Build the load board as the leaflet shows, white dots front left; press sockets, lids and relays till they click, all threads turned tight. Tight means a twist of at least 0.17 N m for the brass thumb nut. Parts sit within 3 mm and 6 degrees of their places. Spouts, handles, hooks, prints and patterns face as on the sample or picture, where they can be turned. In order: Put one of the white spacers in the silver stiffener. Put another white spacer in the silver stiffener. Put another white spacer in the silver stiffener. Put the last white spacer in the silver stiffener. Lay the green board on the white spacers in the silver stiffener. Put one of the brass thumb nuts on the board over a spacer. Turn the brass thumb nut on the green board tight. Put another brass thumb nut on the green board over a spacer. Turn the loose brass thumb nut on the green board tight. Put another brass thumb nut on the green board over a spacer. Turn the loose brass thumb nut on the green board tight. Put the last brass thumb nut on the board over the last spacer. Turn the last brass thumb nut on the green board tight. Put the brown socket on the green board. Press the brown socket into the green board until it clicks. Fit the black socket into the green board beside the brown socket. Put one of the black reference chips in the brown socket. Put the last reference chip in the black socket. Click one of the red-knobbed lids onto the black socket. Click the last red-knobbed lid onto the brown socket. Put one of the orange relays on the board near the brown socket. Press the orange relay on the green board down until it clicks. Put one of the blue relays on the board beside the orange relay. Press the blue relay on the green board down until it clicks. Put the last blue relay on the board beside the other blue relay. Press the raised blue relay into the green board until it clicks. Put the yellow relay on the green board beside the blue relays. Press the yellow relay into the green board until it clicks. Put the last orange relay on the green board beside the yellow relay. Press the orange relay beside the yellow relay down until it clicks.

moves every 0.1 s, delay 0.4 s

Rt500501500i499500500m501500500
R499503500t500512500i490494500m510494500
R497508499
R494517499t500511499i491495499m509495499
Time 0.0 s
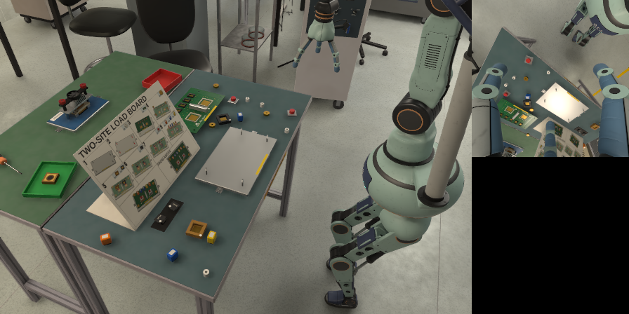C544 R570670552499600500479499402142t500418647i571541647m429541647e635591498

R491528498t500507499i491495499m509495499
R488538498t500506500i490495500m510495500
R485546497t500505500i490494500m510494500
R484550497t500506500i489494500m511494500
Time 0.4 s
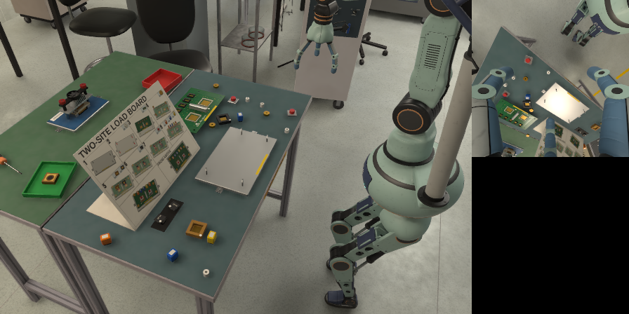C544 R568674552500600500479499402124t500430647i561535647m439535647e634592499

R483551497t500507500i490494500m510494500
R483552496t500508500i490494500m510494500
R484552496t500508500i490494500m510494500
R484552497t500508500i490494500m510494500
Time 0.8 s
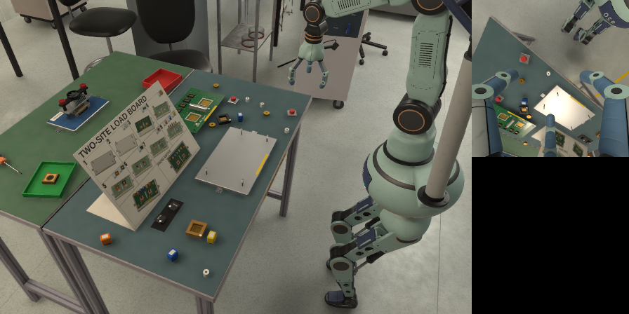C544 R562694551500600499479499402101t500438647i549529647m451529647e625593506

R483551497t500509500i490494500m510494500
R487546497t500510500i490494500m510494500
R491540498t500512500i490494500m510494500
R495530499t500512500i489494500m511494500
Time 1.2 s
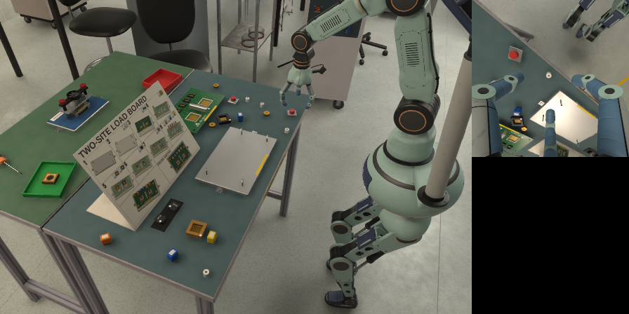C544 R555717550500600499479500402077t500447646i537522647m463522647e610599514

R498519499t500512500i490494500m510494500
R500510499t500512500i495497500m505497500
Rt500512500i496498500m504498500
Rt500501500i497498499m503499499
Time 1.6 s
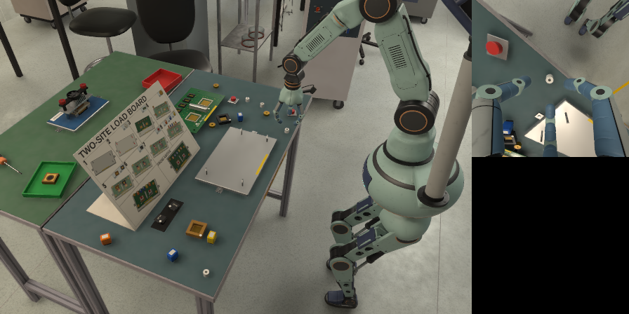C544 R550735549500600500479500402050t500461647i526515647m474515647e598606520

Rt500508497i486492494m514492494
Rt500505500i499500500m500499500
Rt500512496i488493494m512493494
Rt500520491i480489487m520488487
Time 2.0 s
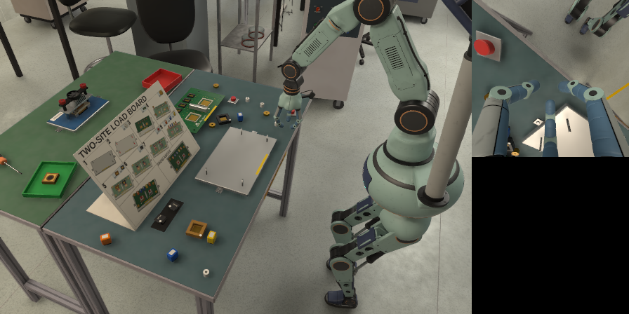C544 R550737549500600500479500402031t500472647i519511646m481511646e596607521

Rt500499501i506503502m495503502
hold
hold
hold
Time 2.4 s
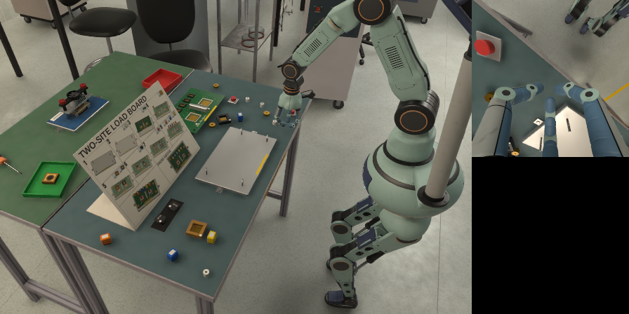C544 R550737549500600500479500402004t500485642i507504641m493504641e596607521

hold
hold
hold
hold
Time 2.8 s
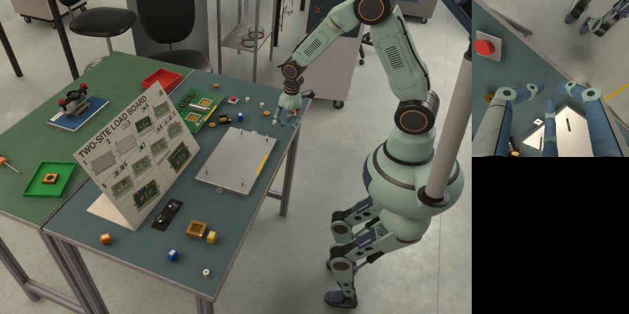C544 R550737549500600500479500402026t500479646i518510646m482510646e597607521

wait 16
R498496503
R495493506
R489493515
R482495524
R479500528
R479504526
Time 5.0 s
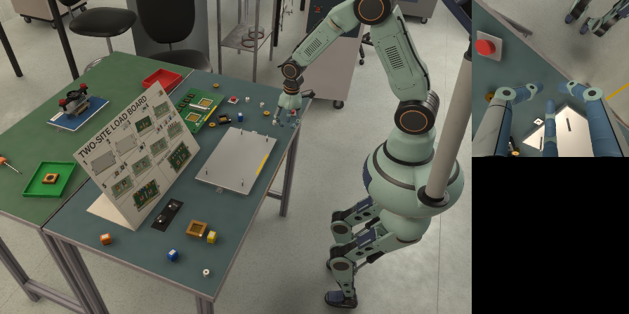C544 R549736550500600500479500402027t500478646i519511646m482510646e597607521

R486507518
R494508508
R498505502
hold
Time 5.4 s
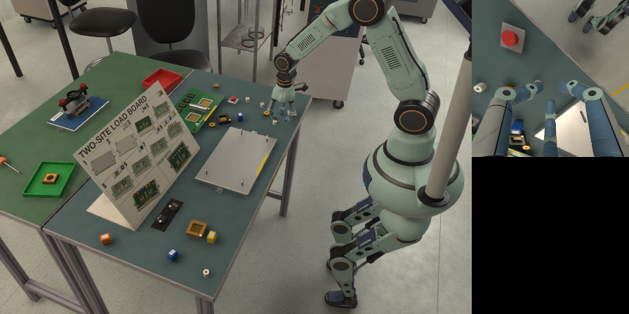C544 R541735561500600499479499402027t500478646i519511646m482510646e592612526

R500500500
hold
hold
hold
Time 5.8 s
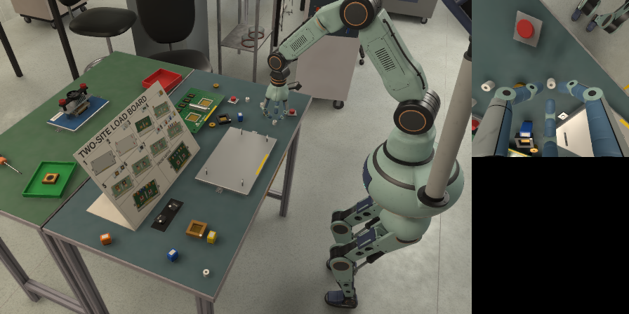C544 R539737563500600500479499402027t500478646i519511646m482510646e590614528

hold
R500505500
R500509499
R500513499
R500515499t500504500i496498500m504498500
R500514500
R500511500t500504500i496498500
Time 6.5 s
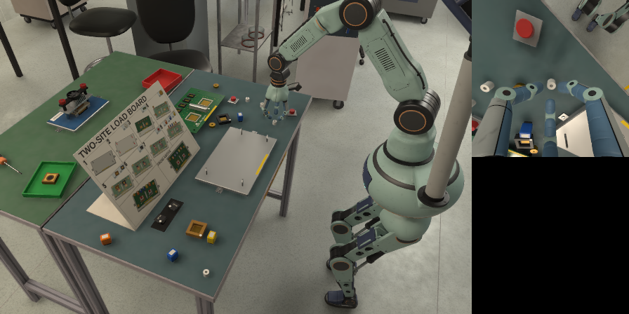C544 R539739563500600500479500402027t500478646i519511646m482510646e589615529

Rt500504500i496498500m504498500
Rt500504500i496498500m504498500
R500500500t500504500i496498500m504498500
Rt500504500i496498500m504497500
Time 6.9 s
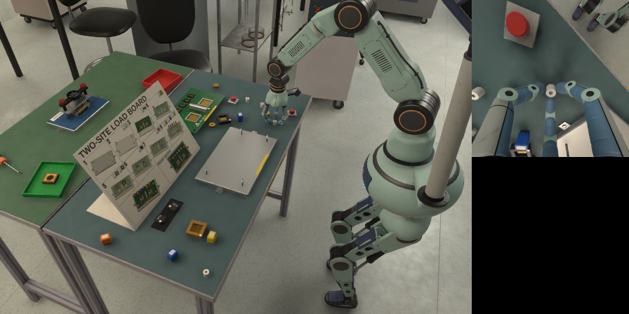C544 R539745563500600500479500402020t500482646i516509646m485509646e586618530

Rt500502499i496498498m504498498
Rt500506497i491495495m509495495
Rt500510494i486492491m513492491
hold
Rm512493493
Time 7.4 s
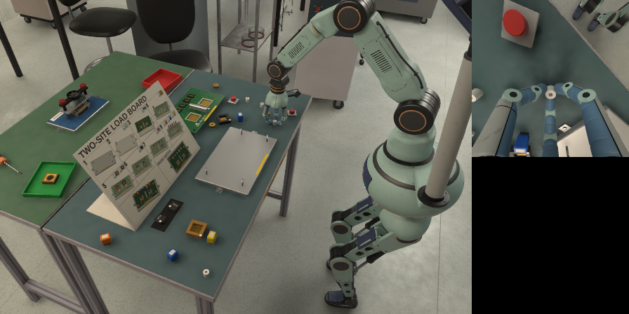C544 R539745563500600500479500402013t500485647i513508647m488507647e586618530

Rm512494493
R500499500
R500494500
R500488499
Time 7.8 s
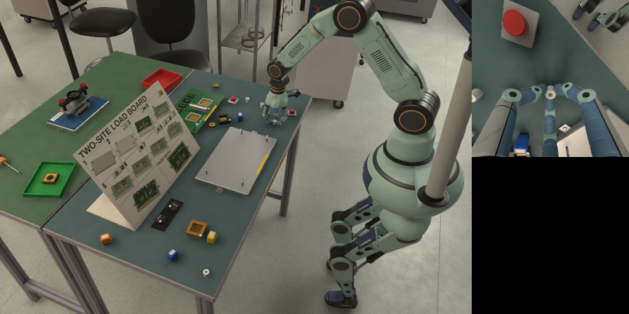C544 R539745563500600500479500402011t500486646i512507646m488506646e586618530

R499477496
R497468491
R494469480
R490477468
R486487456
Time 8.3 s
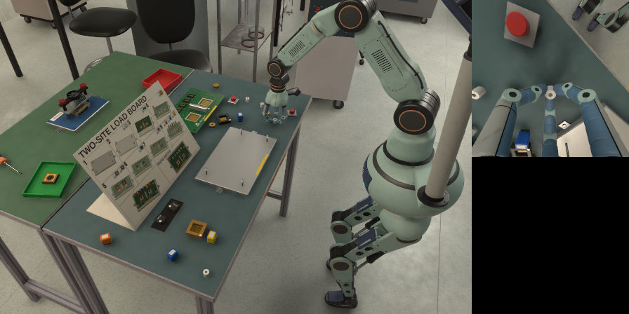C544 R539741563500600500479500402011t500486646i512507646m488506646e589615528

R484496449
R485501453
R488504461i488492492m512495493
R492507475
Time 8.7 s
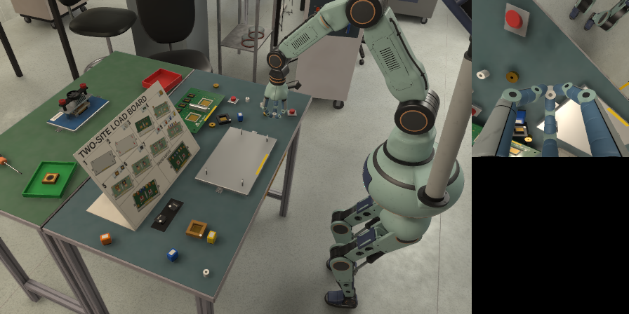C544 R536730552500600500479500402011t500486646i512507646m488506646e593609520

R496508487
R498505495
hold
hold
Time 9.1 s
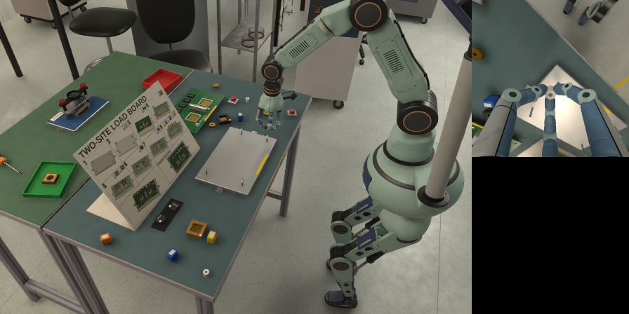C544 R530730533500600500479500402011t500486646i512507646m489506646e590609513

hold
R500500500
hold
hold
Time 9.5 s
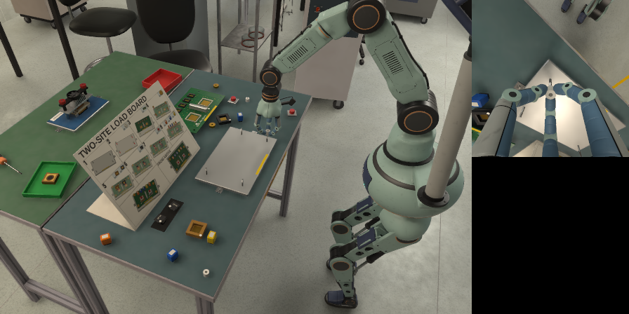C544 R529732531500600500479500402011t500486646i513507646m489507645e589610513

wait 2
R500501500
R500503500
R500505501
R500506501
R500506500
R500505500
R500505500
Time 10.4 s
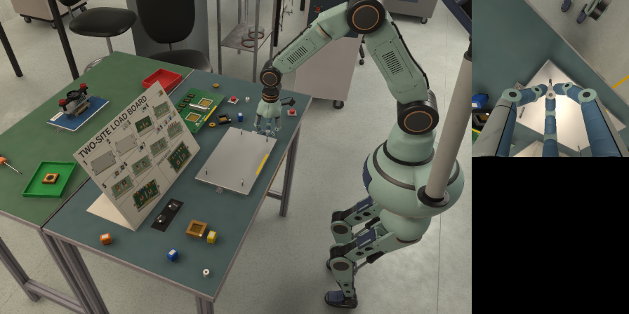C544 R529733531500600500479500402011t500486646i513507646m489507645e589611513

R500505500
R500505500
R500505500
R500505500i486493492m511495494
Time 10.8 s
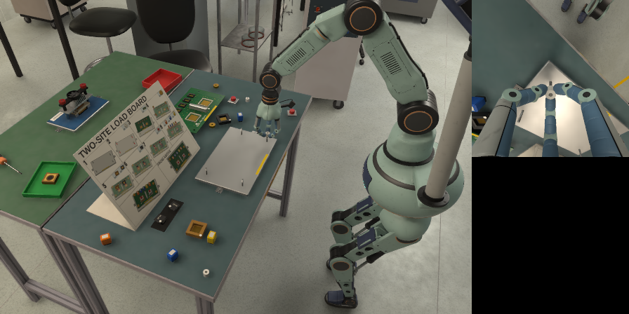C544 R529736531500600500479500402011t500486646i513507646m489507645e587612514

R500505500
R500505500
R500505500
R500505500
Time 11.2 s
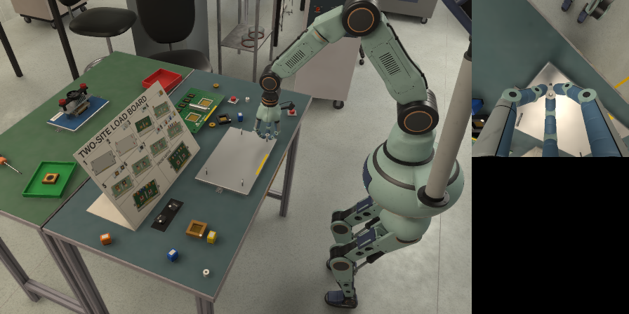C544 R529738531500600500479500402011t500486646i513507646m489507645e586613514

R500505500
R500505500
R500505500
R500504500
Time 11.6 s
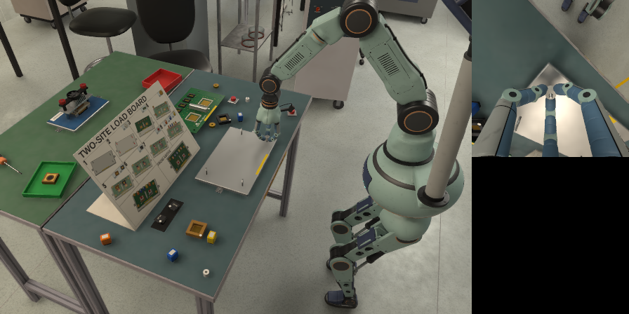C544 R529740531500600500479500402011t500487646i512507646m489507645e585614514

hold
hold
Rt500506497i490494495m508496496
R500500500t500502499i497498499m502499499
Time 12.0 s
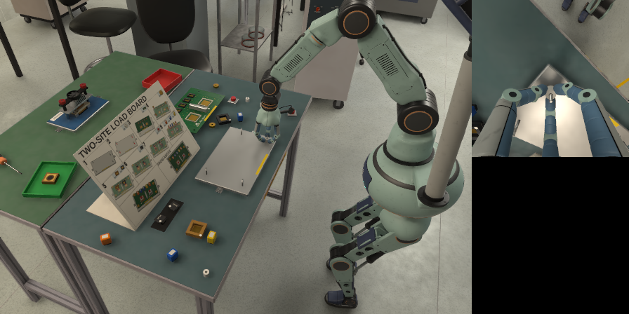C544 R529742531500600500479500402011t500487646i512507646m489507646e584615515

Rt500499500i501501500m499501500
R500498500t500497500i503502500m497502500
R500493500t500496500i503502500m497502500
R500487501
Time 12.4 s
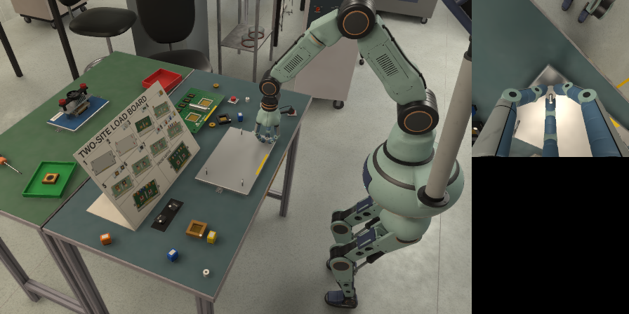C544 R529742531500600500479500402012t500486646i513507646m488507646e584615515

R500482504t500497500i502501500m497501500
R500480511i502501500m497501500
R499484526t500498500
R499489542t500498501i502501501m498501501
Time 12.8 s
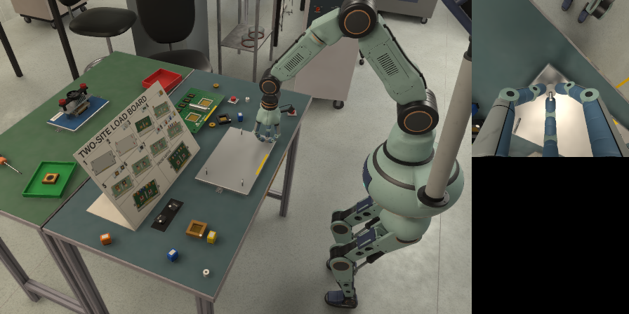C544 R529739531500600500479500402019t500482646i516509646m485509646e585613514

R499495553t500498501
R498498558i501501500
R498500559
R499500561
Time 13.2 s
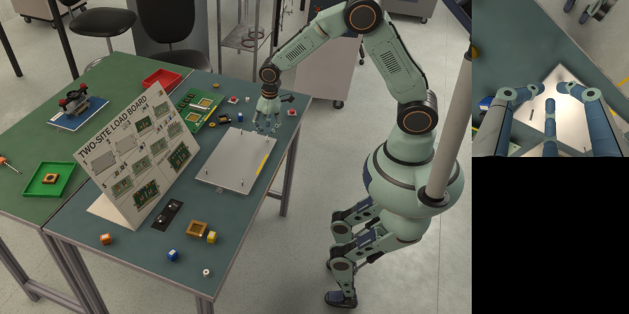C544 R529732542500600499479499402024t500480646i518510646m483510646e588612518

R499501560
R498502559
R498506553
R499510543
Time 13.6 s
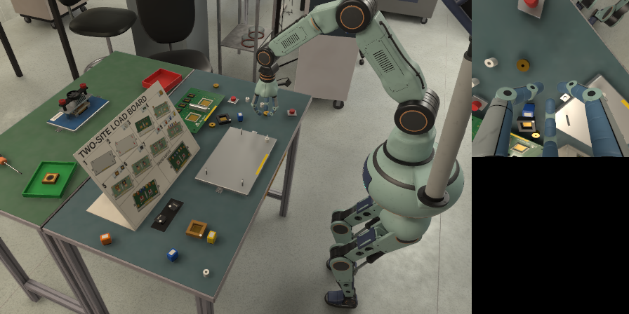C544 R528732568500600499479499402026t500479647i518511646m482510647e586618530

R499512526
R500512512
R500507504
R500502501
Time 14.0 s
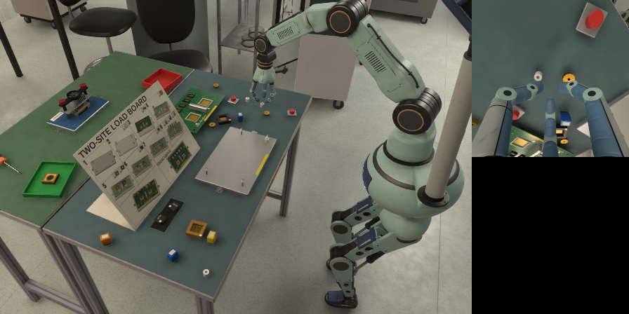C544 R527734591500600499479499402026t500479647i518511646m482510647e584628542

hold
hold
hold
hold
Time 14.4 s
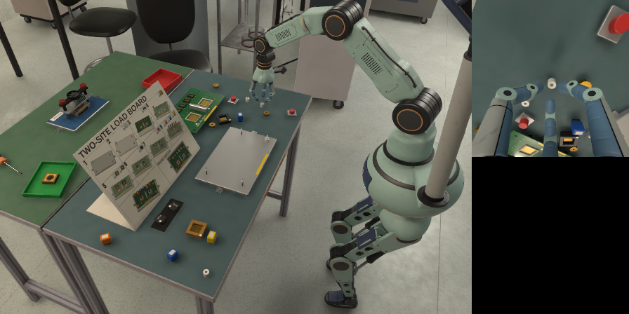C544 R527737595500600499479499402026t500479647i518511646m482510647e583631545

hold
R500504499
R500508499
R500513499
R500516499t500505500i496497500m505497500
R500514499
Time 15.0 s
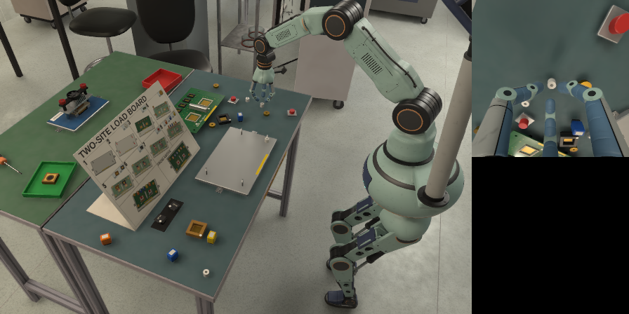C544 R527738594499600500479500402026t500479647i518511646m482510647e583631545

R500510499t500505500m505497500
Rt500505500i496498500m505497500
Rt500505500i496498500m505497500
Rt500505500i496498500m505497500
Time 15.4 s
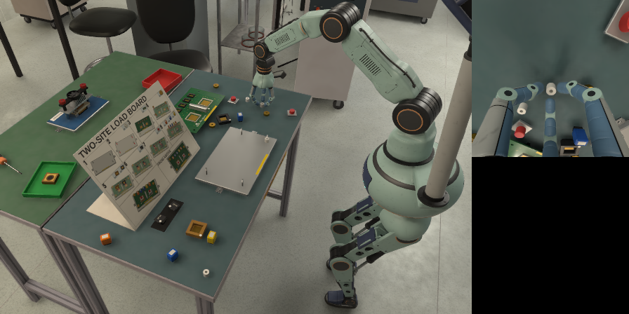C544 R527744594500600500479500402020t500482647i516509647m485509647e581633546

Rt500503498i496498498m505497497
Rt500507496i491495495m510494494
Rt500510494i486492491m514492490
Rt500511494
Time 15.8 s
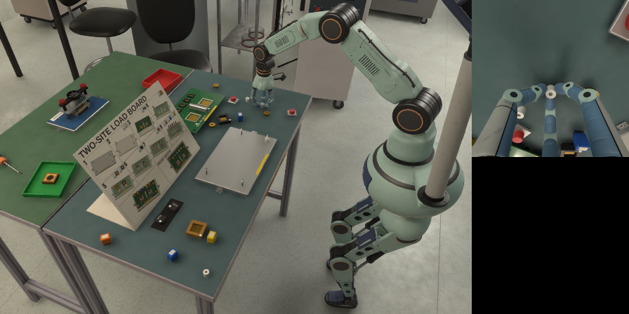C544 R527745594499600500479500402013t500486648i514508647m488507648e581634546

hold
Rt500510495m513493492
hold
hold
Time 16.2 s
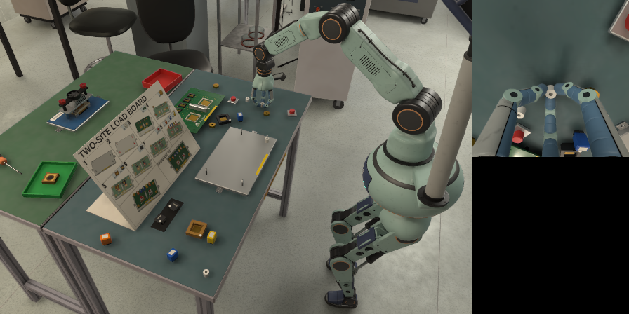C544 R527745594500600500479500402011t500487646i513507646m489506646e581634546

R500495500
R499488500
R498478496
R496470490
R491469478
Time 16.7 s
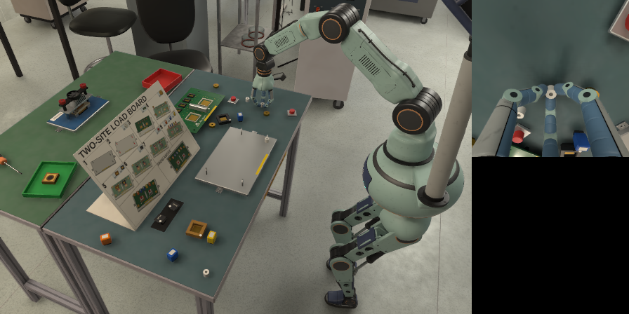C544 R527745594500600500479500402011t500487646i513507646m489506646e581634546

R486475467
R481485458
R479494452
R478498450
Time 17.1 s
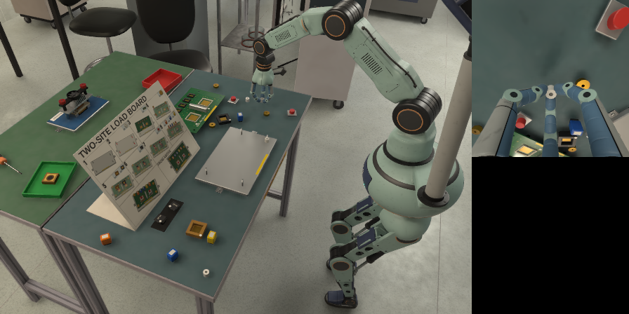C544 R526734591499600500479500402011t500487646i513507646m489506646e583627541

R478500449
R478501449
R478501451
R481503457
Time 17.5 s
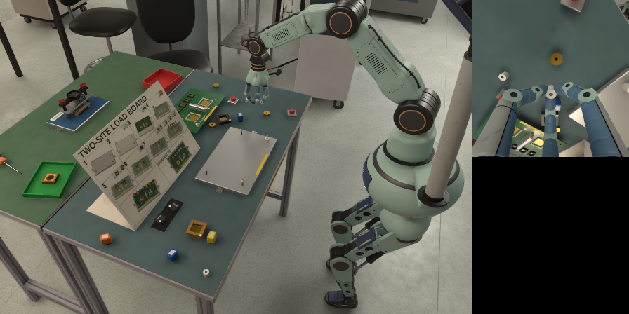C544 R518729571500600500479500402011t500487646i513507646m489506646e581623530

R485505466
R490506478
R495506488i486492492m512493493
R498504496
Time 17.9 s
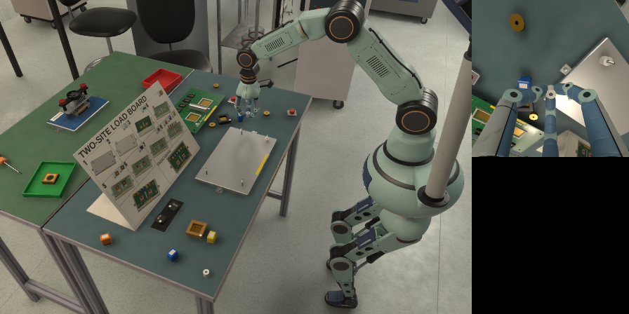C544 R507729547500600500479500402011t500487646i513507646m489506646e577623521

hold
R500500500
hold
hold
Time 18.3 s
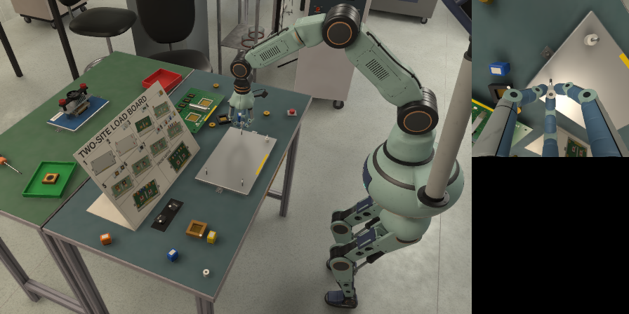C544 R504732541500600500479500402011t500487646i513507646m489506646e575624518

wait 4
R500501501
R500503501
R499505501
R499506501
R500506501
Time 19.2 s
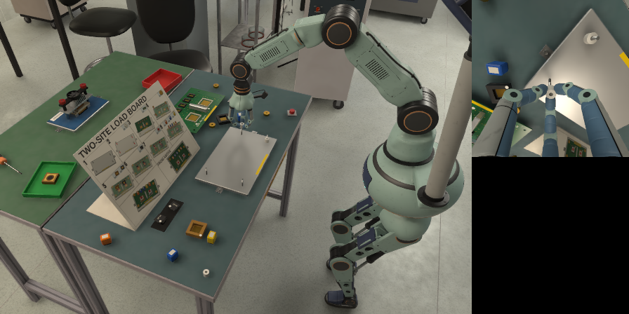C544 R504732541500600499479499402011t500487646i513507646m489506646e575625519

R500505500
R500505500
R500505500
R500505500
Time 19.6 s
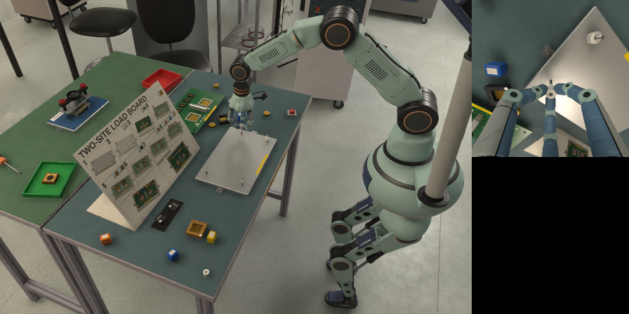C544 R504734541500600499479499402011t500487646i513507646m489506646e574626519

R500505500
R500505500
R500505500
R500505500
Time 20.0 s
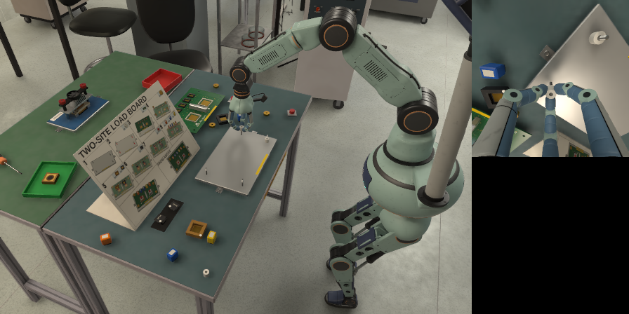C544 R504736541500600499479499402011t500487646i513507646m489506646e573627519

R500506500
R500506500
R500505500
R500504500
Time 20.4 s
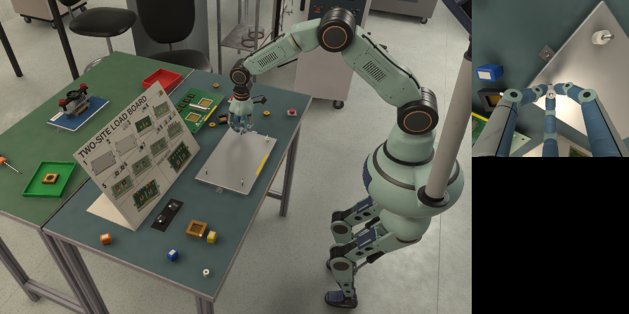C544 R504739541500600499479499402011t500487646i513507646m489506646e573628520

R500504500
R500504500
R500503500
hold
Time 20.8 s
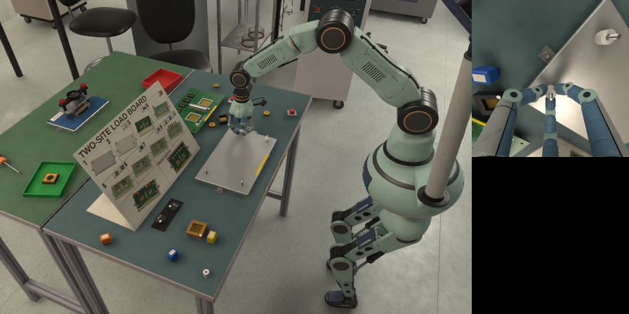C544 R504741541500600499479499402011t500487646i513507646m489506646e572629520

hold
R500500500t501507497i490494495m508495496
R500499500t500502499i497498499m502498499
Rt500499500i501501500m499501500
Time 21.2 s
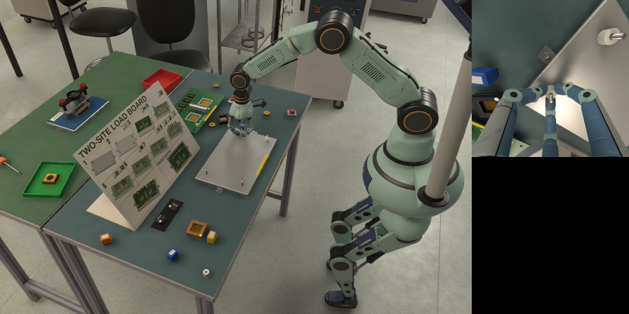C544 R504742541500600500479499402011t500487646i513507646m489506646e571629520

R500499500t500497500i503502500m497502500
R500493500t500495500i505503500m495503500
R500487501t500494500i505503500m494504500
R500482504500499500500i502501500m496502500
R501480511500498500500t500498500
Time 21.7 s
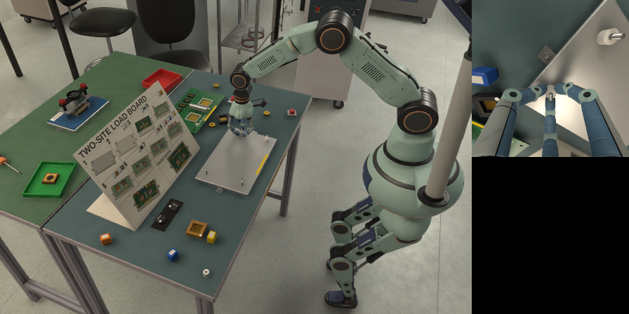C544 R504742541500600499479499402015t500485647i515509647m487507647e571629520

R503483526500495500500
R505489541500492500500t500499500i501500500m499501500
R506495553500490500500i501500500
R507498559500489500500
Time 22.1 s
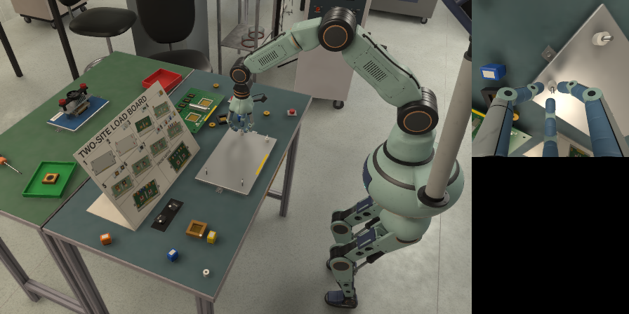C544 R504733545499600500481499402025t500479647i518510647m483510647e574626520

R507500560500489500500
R507500560500488500500
R507501560501488500500
R507503559501489500500
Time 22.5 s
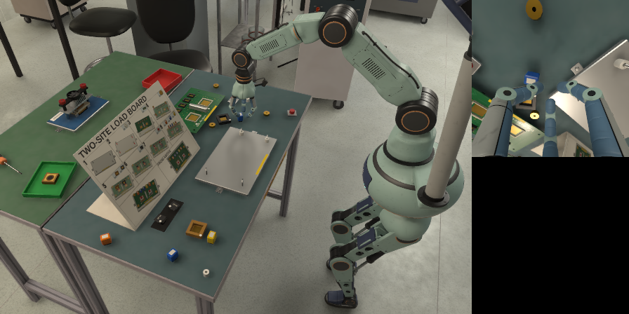C544 R507731565499600499495499400027t500479647i519510647m482511647e575629530

R506507551501491500500
R505510542501492500500
R503512526500495500500
R501512511500498501500
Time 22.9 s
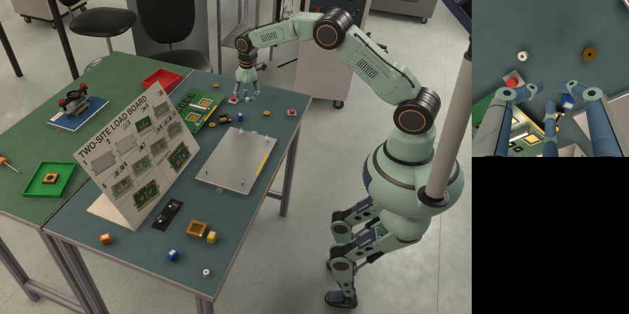C544 R510732592500600499513499401027t500478647i519510647m482511647e575639544

R500507504
R500502501501500500500
hold
hold
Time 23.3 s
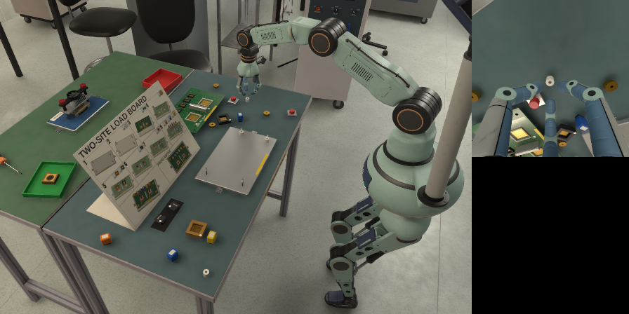C544 R512736604499600499521499402027t500478647i519510647m482511647e575649551

hold
hold
hold
R500504499
